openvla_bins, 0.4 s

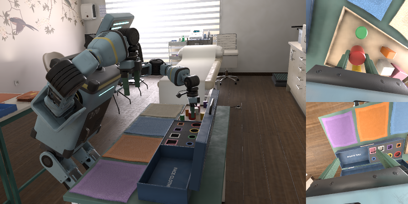R -85 -57 1088, 7 95 32, 29 -32 90, 110. L 244 76 1622, 6 95 31, 3 -32 95, 43. Base. Camera 654, -7 -95 -32

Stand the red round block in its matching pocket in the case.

128 128 128 128 128 128 255 125 100 101 128 130 128 85 128 128 128
